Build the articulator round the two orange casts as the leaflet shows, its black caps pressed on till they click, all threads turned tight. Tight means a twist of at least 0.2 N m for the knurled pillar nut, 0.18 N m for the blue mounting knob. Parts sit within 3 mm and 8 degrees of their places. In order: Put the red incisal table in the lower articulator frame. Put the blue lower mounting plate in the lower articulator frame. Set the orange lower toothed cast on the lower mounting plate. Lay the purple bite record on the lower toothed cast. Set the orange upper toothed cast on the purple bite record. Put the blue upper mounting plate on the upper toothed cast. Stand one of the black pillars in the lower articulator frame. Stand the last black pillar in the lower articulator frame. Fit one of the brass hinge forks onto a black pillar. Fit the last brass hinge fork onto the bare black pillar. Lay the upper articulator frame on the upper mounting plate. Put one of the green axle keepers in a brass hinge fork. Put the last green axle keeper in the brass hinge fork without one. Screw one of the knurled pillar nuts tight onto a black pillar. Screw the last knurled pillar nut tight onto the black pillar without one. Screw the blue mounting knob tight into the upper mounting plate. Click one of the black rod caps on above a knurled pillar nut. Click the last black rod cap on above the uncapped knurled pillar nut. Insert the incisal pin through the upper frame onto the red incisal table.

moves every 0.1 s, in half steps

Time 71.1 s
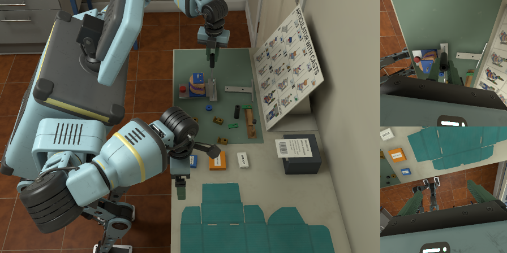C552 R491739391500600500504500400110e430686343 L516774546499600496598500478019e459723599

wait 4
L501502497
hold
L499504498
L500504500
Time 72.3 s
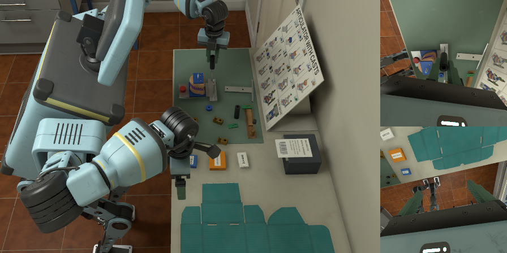C552 R491739391500600500504500400110e430686343 L516776546499600496598500478019e460724599

L499510498
hold
hold
hold
L499512498
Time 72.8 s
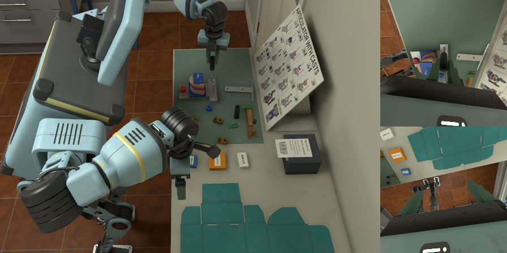C552 R491739391500600500504500400110e430686343 L516778546499600496598500478019e460724599

L499526498
L499544498
L499556498497500499500
L499556498
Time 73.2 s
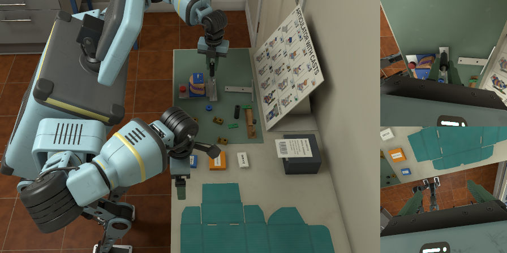C552 R491739391500600500504500400110e430686343 L516788546499600495598500478019e460728600

L499550498
L499538498
L499524498e501500502
L499510498e501496497
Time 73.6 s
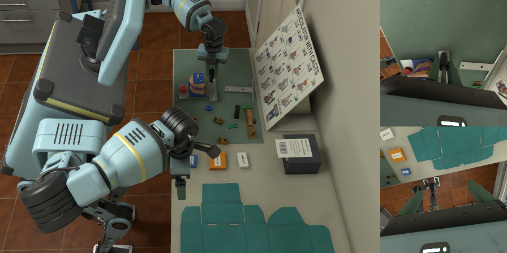C552 R491739391500600500504500400110e430686343 L516795546499600495598500478019e460730600

L499502498
hold
hold
L500500500
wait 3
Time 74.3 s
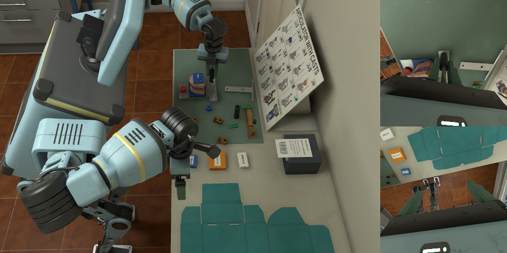C552 R491739391500600500504500400110e430686343 L516794546499600495598500478019e460730600

L500500500500500500510
L500500500500500500508
hold
hold
L500498500
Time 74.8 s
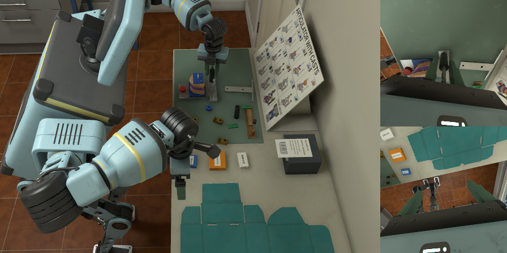C552 R491739391500600500504500400110e430686343 L516794546499600495598500478027e460730600

L500484500
L499466498
L499438498
L501412494
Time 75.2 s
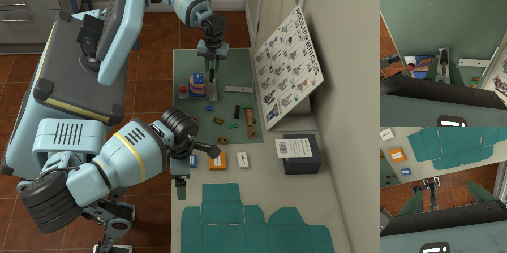C552 R491739391500600500504500400110e430686343 L516787545499600495598500478027e460728600

L509412480
L519428462503500501505e528462470
L531456437e551466449
L544484416503500501500e564476433
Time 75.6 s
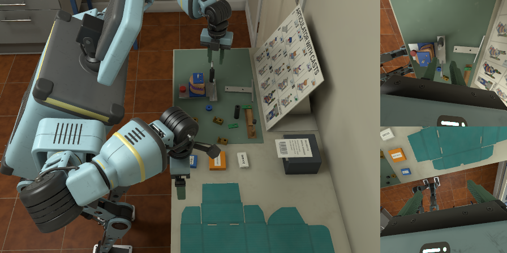C552 R491739391500600500504500400110e430685344 L519772540499600496598500478032e466720594

L550506404503500501500
L552514399503500498500
L552520399503500498500
L552522399503500498500
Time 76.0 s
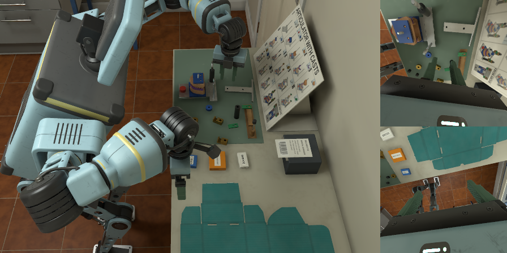C552 R491739391500600500504500400110e430685344 L530773518499600498598501478032e481719575

L544536413
L535550433502500499500e533518429
L521552463
L508544486
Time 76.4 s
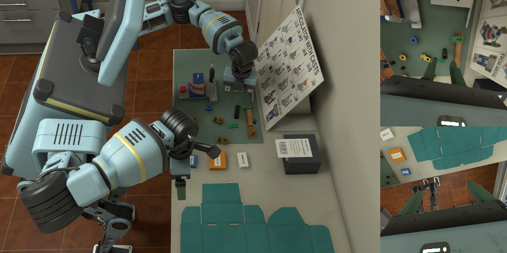C552 R491739391500600500504500400110e430686344 L538782501499600500598501478032e489723559

L502528499
hold
hold
L500500500
hold
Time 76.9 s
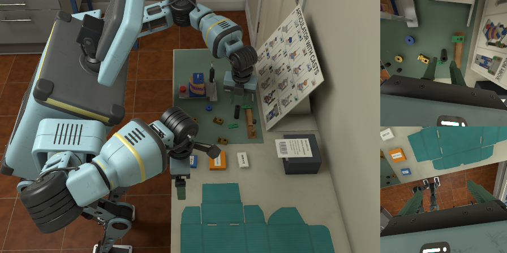C552 R491739391500600500504500400110e430686344 L539787500500600500598501478032e489725559

L500508500500502500500
L500520500499502498500
L502532499499502498500
L503538501
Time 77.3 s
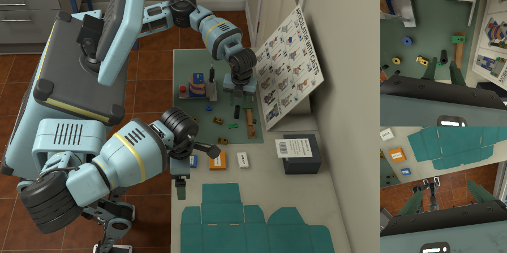C552 R491739391500600500504500400110e430686344 L539791500500600500597500477032e490727559

L502536499
L500526500500500500482
L500514500
hold
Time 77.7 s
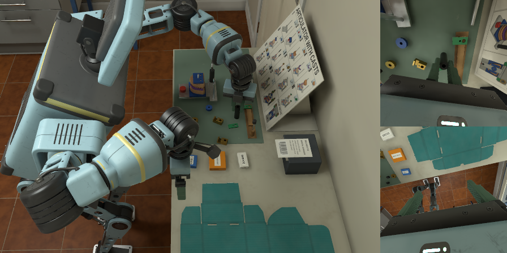C552 R491739391500600500504500400110e430686344 L539796500500600500597500477019e490730559

hold
hold
L498504501498502501494
hold
L500504500500500500500
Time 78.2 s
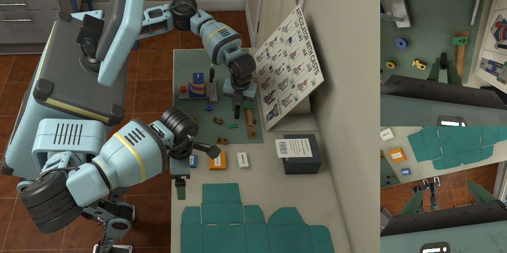C552 R491739391500600500504500400110e430686344 L539796500500600499597499476018e490730559

hold
L500502500
L497488502
L494468506
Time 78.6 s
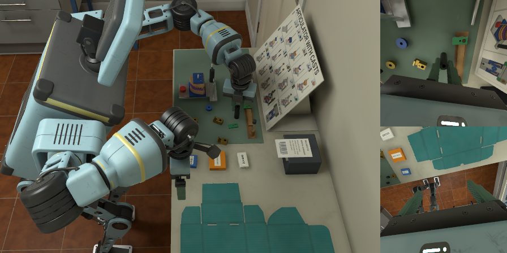C552 R491739391500600500504500400110e430686344 L539796500500600499597499476018e490730559

L483440518
L468420532
L453410546500498500500e465450557
L444410557501496502490e457446563
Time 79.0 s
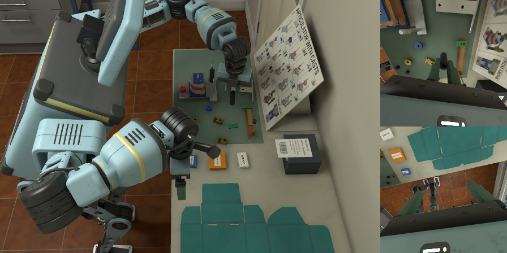C552 R491739391500600500504500400110e430686343 L533780507501600499597499477018e485721568

L440414559
L442420558501498502500
L450442548
L461466539501498502500
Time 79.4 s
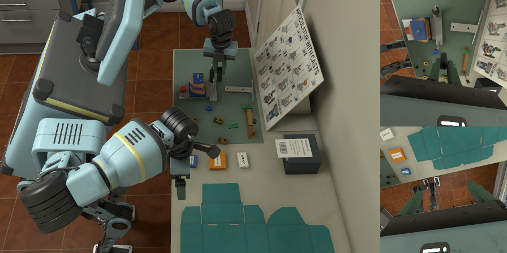C552 R491739391500600500504500400110e430685343 L522764518501600499598499479018e475714581

L477494524
L492514510
L498516501
hold
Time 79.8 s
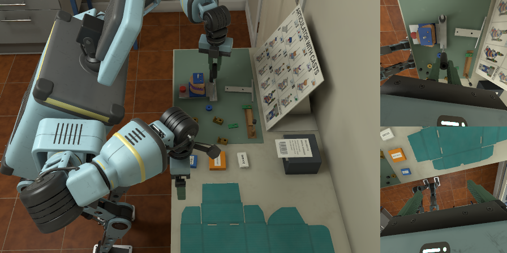C552 R491739391500600500504500400110e430685343 L518764522500600500598500479018e472714584

hold
hold
L500504500
L499508498
L499510498
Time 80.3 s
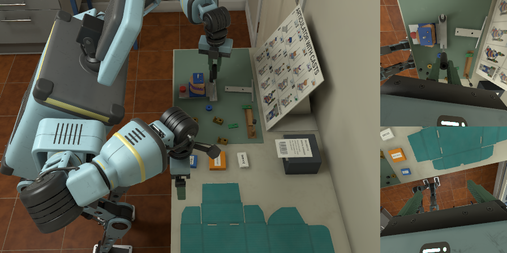C552 R491739391500600500504500400110e430685343 L517765522500600500598500479018e473715584

L500508500
L500508500
L501508502
L501510502
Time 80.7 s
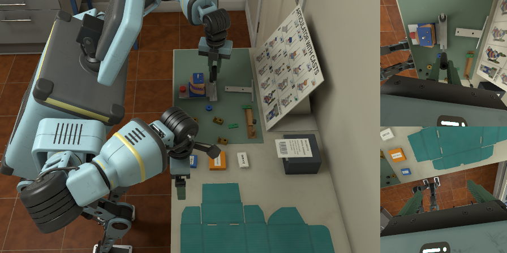C552 R491739391500600500504500400110e430685343 L517767522500600500598500479018e473716585

L500510500
L498510501
L498510501499500498500
L498510501
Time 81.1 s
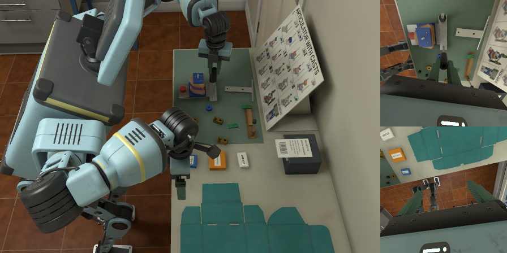C552 R491739391500600500504500400110e430685343 L517769522501600500598499479018e473717585

L500510500499500498500
L500512500
L499512503499500498500
L499510503
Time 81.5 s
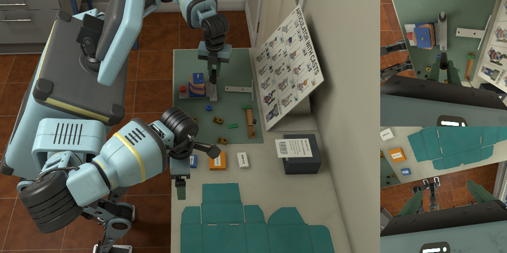C552 R491739391500600500504500400110e430685343 L517772522502600499598498479018e472718586

L500510500
L500512500
L500512500
L500512500
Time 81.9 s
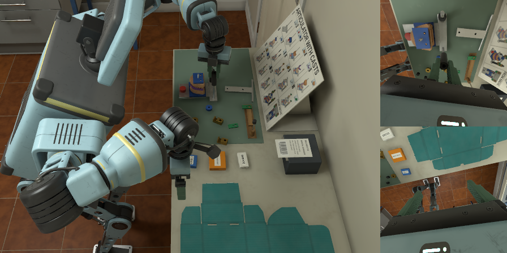C552 R491739391500600500504500400110e430685343 L517774522502600499598498479018e472719586

L500512500501500502500
L500510500e505496492
L502510499501500502500
L502506499501500502500
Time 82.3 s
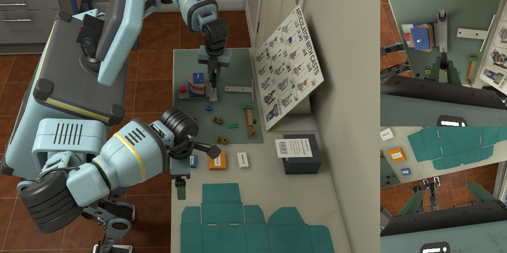C552 R491739391500600500504500400110e430686343 L517776522501600499598499479018e473719586

hold
hold
L500512500
L500526500
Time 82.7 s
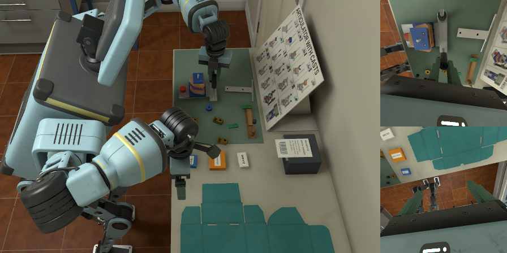C552 R491739391501600500504500400110e430686344 L517778522500600500598500479018e473720585

L500542500
L499552498
L500554500
L500548500
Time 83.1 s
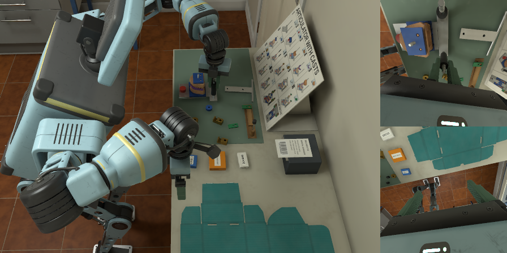C552 R491739391500600500504500400110e430686344 L517788522500600500598500479018e474725586

L499534498
L499522498
L500510500
hold
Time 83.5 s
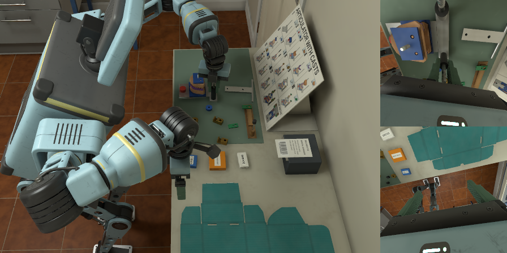C552 R491739391501600500504500400110e430686344 L517793522500600500598500479018e475727586

hold
L500500500
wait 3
L500500500500500500510
L500500500500500500509
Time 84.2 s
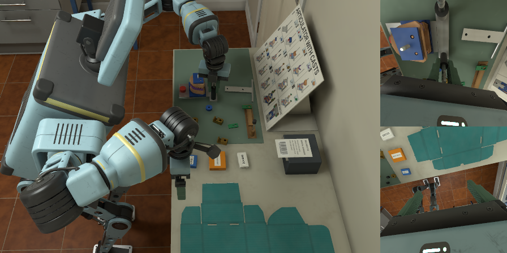C552 R491739391500600500504500400110e430686343 L517793522500600500598500479024e475727586

hold
hold
hold
L500486500
L500468500
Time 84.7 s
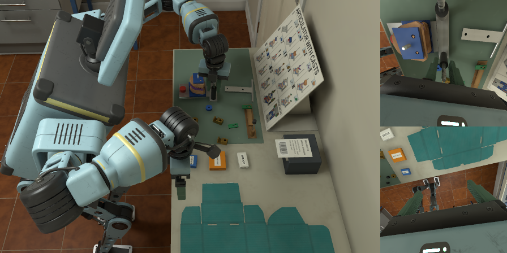C552 R491739391500600500504500400110e430686343 L517791522500600500598500479027e475727586

L499442498
L499422498
L500426493500502500500
L503446482500506500517
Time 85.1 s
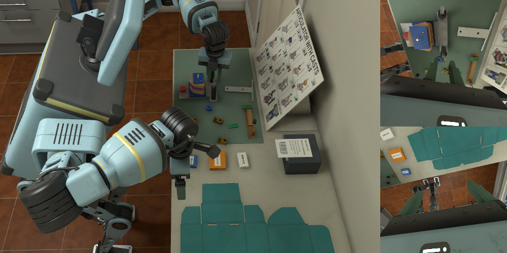C552 R491739391500600500504500400110e430686343 L517777521501600499598499479027e474721585

L505484463501512502500e522486467
L510518444501516502500e531496456
L512544426500520500500
L514558413500526500500
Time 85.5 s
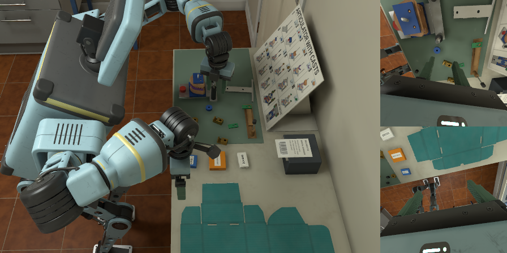C552 R491739391500600500504500400110e430686344 L520781507500600500594500465044e480721576

L511564417500526500500
L509566428500520500500
L506560454499512498500
L504548481499506498500
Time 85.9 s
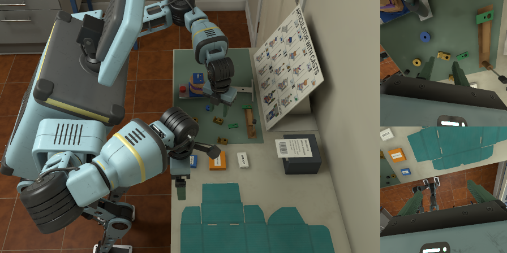C552 R491739391500600500504500400110e430686344 L521794494500600500588500453044e488728563

L502526496
L500508500
hold
hold
L500510500
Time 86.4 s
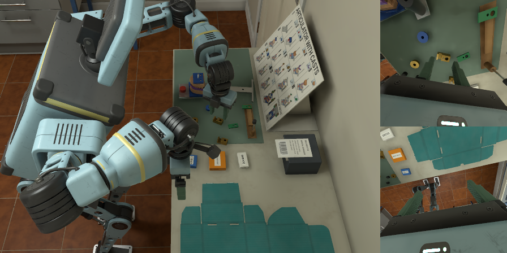C552 R491739391500600500504500400110e430686344 L521797494500600500588500453044e489730563

L498520501
L498530501
L498534501e502510496
L500530500
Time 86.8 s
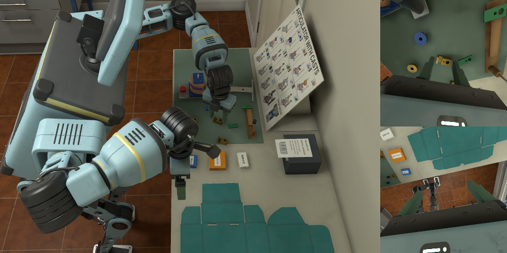C552 R491739391500600500504500400110e430686343 L521803494500600500588500453044e489732563

L500522500500500500488
L500512500
hold
L500500500500500500492
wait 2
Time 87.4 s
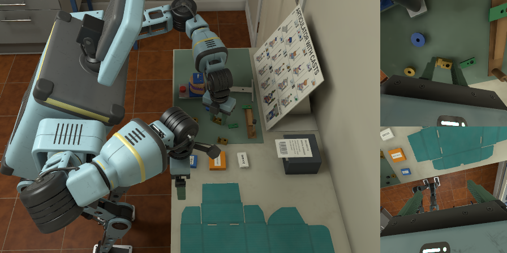C552 R491739391500600500504500400110e430686343 L521805494500600500588500453036e489734562

L500482500
L500458500
L500428504
L498408511500498500500
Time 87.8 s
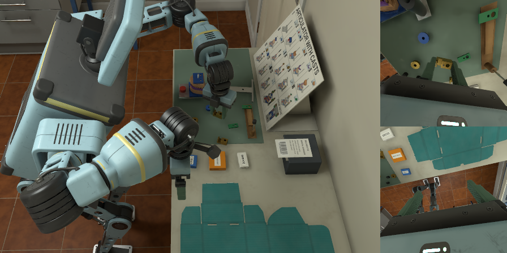C552 R491739391500600500504500400110e430686343 L521794495500600500588500453036e488729563

L496402524500492500500
L494408539501486502500
L493422559501482502500e468458546
L489440576500478500500e461468558
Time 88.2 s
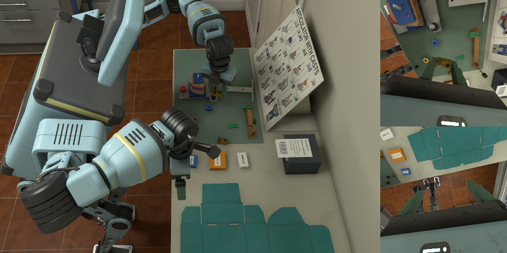C552 R491739391500600500504500400110e430686343 L520775505500600500593500463036e483720571

L487460596500472500500e450484574
L484476610500468500490e442492580
L482490618501464502500
L484496617503464501500
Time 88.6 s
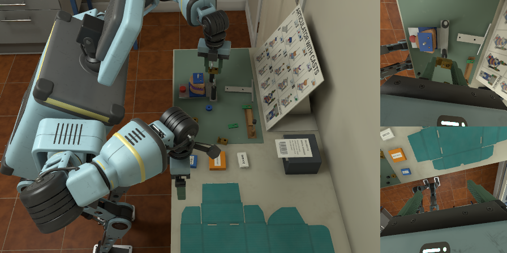C552 R491739391500600500504500400110e430686343 L517771526500600500599500484036e471718588

L487502603502468499500
L487506584500474500500
L492510555500484500500
L497512528501492502500
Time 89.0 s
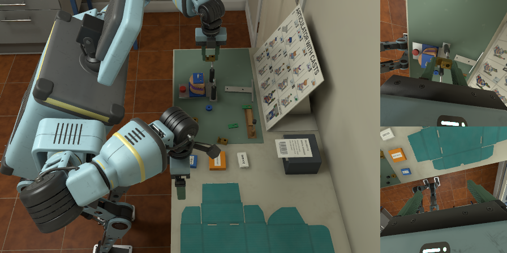C552 R491739391500600500504500400110e430686343 L514772544500600500600500503036e460722599

L499508510
hold
L500500500
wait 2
L502502499499500498500
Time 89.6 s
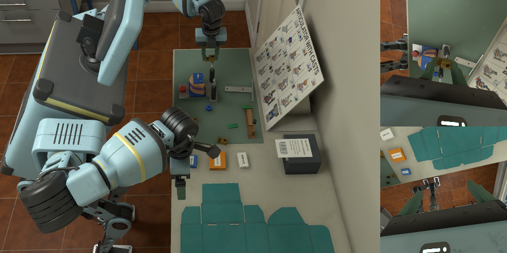C552 R491739391500600500504500400110e430686343 L514773546500600500600500505036e459722599

L502506499
L502506499
L500506500
L498508501
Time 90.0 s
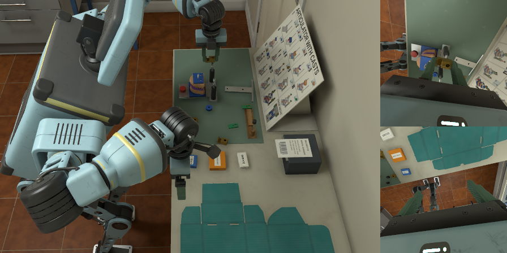C552 R491739391500600500504500400110e430686343 L514774545500600500600500505036e459723600

L499508503
L499508503
L501508502502500499500
L500510500
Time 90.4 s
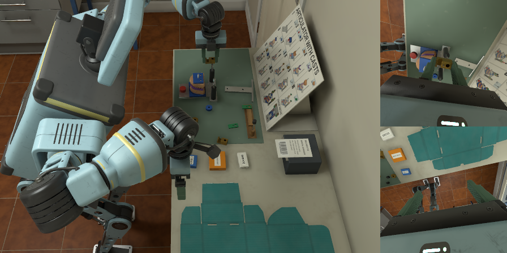C552 R491739391500600500504500400110e430686343 L514777546501600501600499505036e459724600

L499510498502500496500
L499510498502500496500e497498502
L499510498502500496500e498498501
L501510497503500498500e502498499
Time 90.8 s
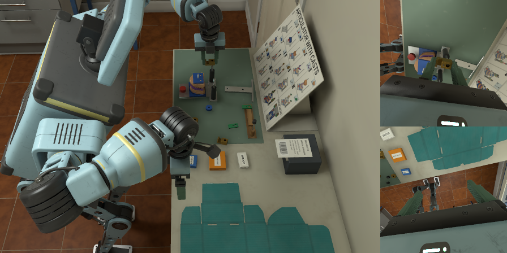C552 R491739391501600500504500400110e430686344 L514779546504600503600496505036e459724600

L499512498
L499512498502500499500
L499512498
L499512498
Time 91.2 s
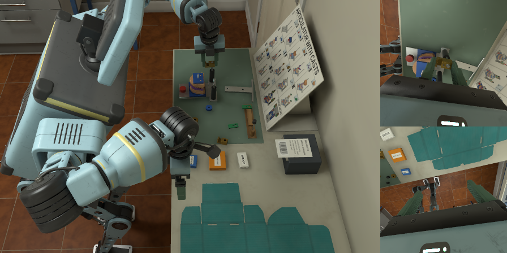C552 R491739391500600500504500400110e430685343 L514781546504600504600495505036e459724600

L501512497
L501512497498500501500
L499510498497500502500
L499510498495502503500
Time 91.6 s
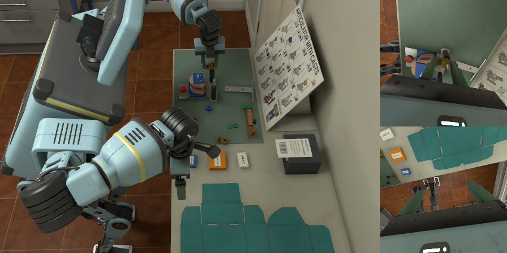C552 R491739391500600500504500400110e430685343 L514784546503600503600497505036e459725600

L502512499496502505500
L502512499498500504500
L502510499497500502500
L500510500
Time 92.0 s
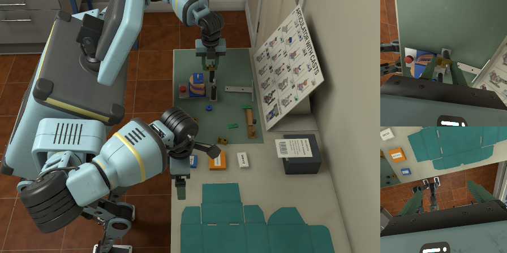C552 R491739391500600500504500400110e430685343 L514786546501600500600499504036e459727600

L500510500
L500508500
hold
hold
L500500500
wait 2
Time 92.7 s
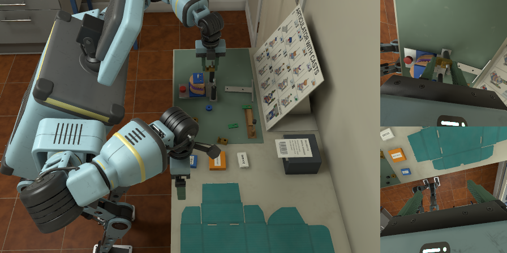C552 R491739391500600500504500400110e430685343 L514787546501600500600499504036e459727600

hold
L500500500500500500510
L500500500500500500508
hold
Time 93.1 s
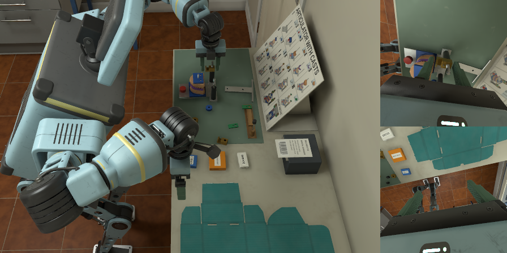C552 R491739391500600500504500400110e430685343 L514787546501600500600499504046e459727600

hold
L500498500
L501484497
L501470487500502500504
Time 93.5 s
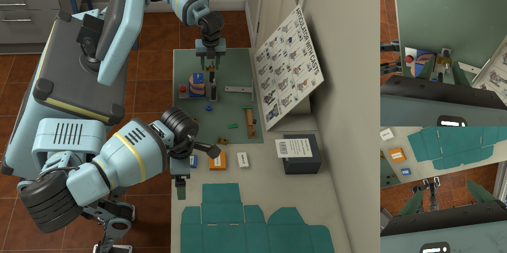C552 R491739391500600500504500400110e430685343 L514785545501600500600499504044e459727600

L505470459500506500500
L510478430500510500500
L514492403500514500500
L516506388500516500500e570486427
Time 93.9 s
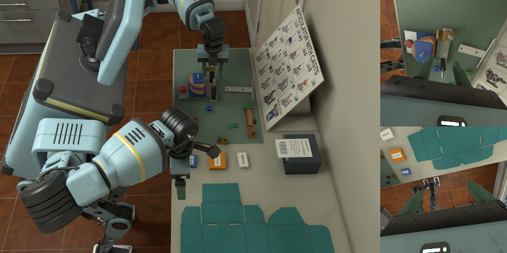C552 R491739391500600500504500400110e430685344 L516781532501600500600499497048e468724592

L518516382500518500500
L517520381500518500500
L515526382500518500500
L516526383500516500500e553506405
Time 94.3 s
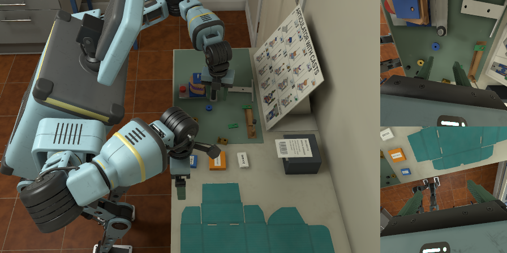C552 R491739391500600500504500400110e430685344 L520785506500600500599500484048e483724573

L516528383500516500500
L517528385500518500500
L516530390499516498500
L513530404499514498500
